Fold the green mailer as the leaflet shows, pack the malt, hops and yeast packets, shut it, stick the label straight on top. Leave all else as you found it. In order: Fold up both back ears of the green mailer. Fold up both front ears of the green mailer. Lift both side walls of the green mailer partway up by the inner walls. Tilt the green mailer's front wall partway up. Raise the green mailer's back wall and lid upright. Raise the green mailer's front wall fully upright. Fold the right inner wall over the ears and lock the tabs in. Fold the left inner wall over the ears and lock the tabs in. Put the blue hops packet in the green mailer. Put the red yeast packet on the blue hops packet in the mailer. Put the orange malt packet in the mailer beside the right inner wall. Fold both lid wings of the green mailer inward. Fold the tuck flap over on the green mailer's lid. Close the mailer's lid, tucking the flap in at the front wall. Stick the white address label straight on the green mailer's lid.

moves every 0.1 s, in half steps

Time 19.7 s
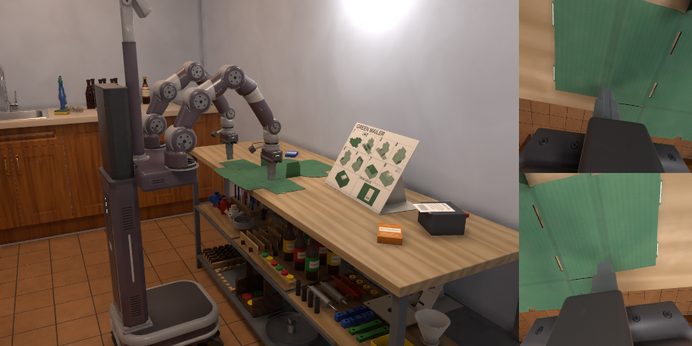C516 R509640708499600503549503413000e469529688 L458641798502600498549497413000e420528776

R430524457491500504500 L430526466
R449532471 L450532473500500504500
R472522485 L474520485
R491506495499500503500
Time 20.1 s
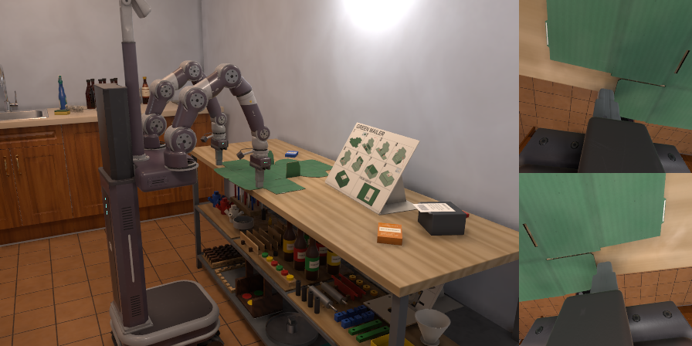C516 R498645701498600499549500413000e468528687 L447646792498600498548500413000e419528775

hold
L497498499
L497500499
R497506497 L498506501
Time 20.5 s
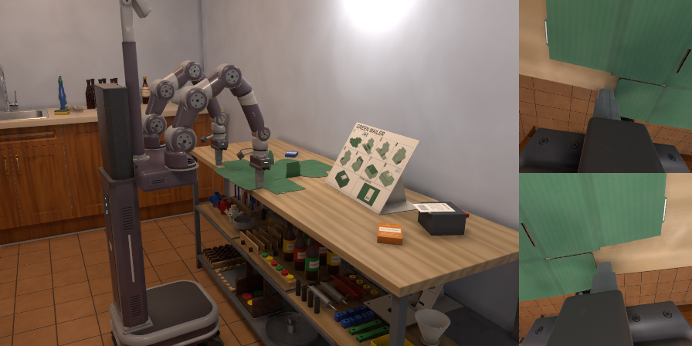C516 R498645701497600498549500413000e468528687 L447646792497600498548500413000e419528775

R498512496 L499512503500502500500
R498512496500502500500 L497512503
R498510496 L496510502
R497506499
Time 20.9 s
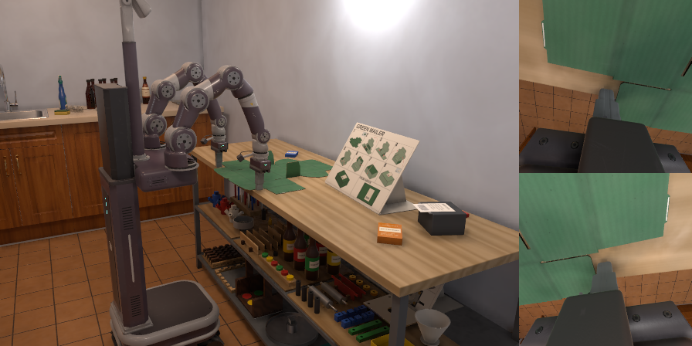C516 R498648701497600498548500412000e469530687 L446649793497600498548500412000e420530776

L497502499
R499500498
R499500498 L499502498
R498500501
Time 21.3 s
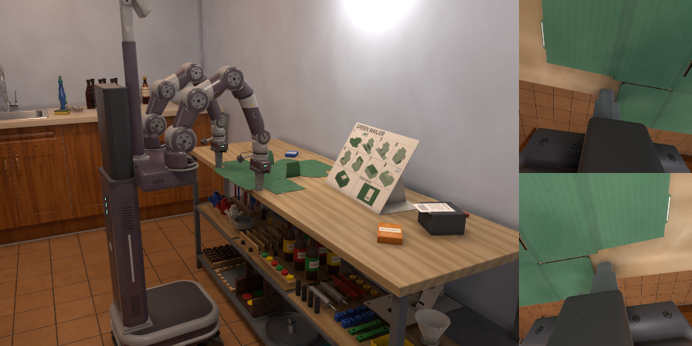C516 R498649700497600498548500412000e470530687 L446649793497600498548500412000e420530777

R498502501
hold
hold
R498500501 L500500496
R495498504 L501498493
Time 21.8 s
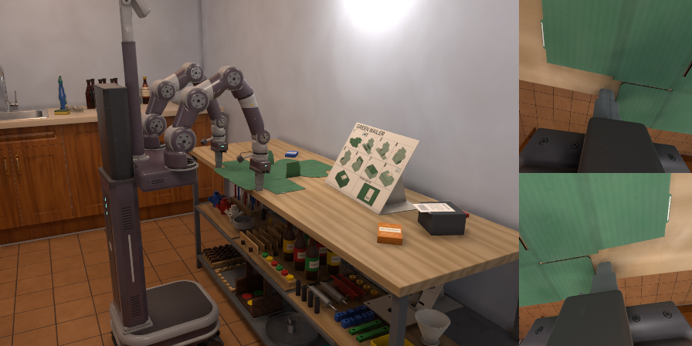C516 R498649701497600498548500412000e470530688 L446649793497600498548500412000e420530776

R494498507 L502498490
R494498507 L502498490
R494498507 L501498493
R496498506 L501498493
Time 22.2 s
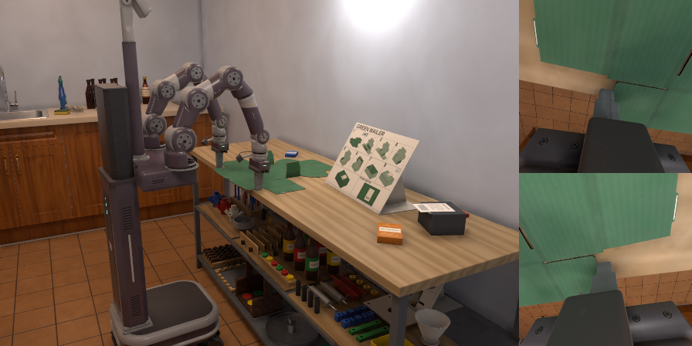C516 R497649702497600498548500412000e469530689 L447649791497600498548500412000e421530775

hold
R496498502
R496498502
hold
hold
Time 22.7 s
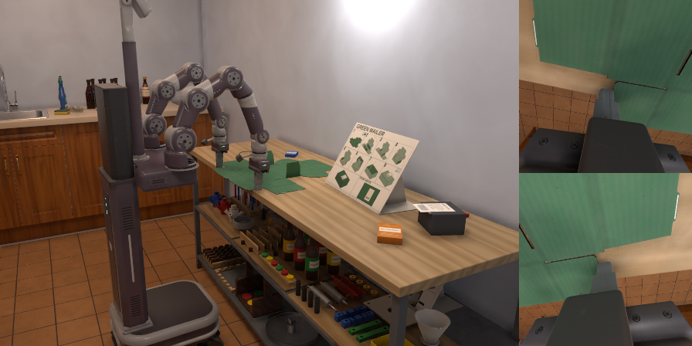C516 R497649703497600498548500412000e469530689 L447649791497600499548500412000e421530775

R498492501 L501492497498500501500
R498486501 L501486497
R496480502 L500480496
R495476504 L500476494
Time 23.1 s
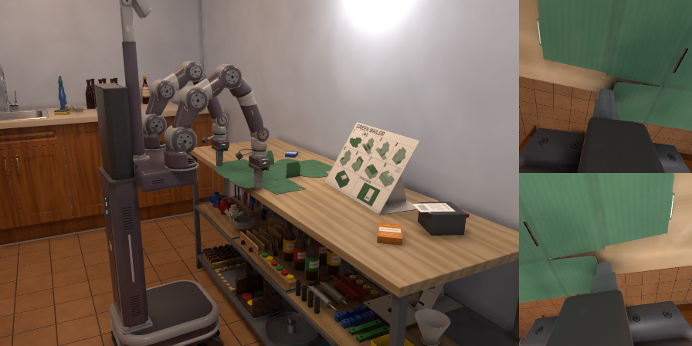C516 R497646703497600498548500412000e467528688 L447646791497600498548500412000e420529774

R494474507 L503472492
R493472509 L504470490
R492470512500500500500 L505470487
R492468516 L508468484
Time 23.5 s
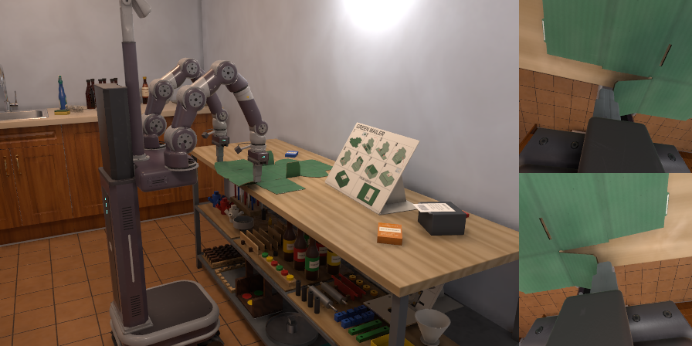C516 R496639705497600498548499412000e463525687 L448640789496600498548500412000e417525771

R489470520 L511470480
R487472521 L512472478
R487478521 L511478478
R489484515503500501500 L508484482
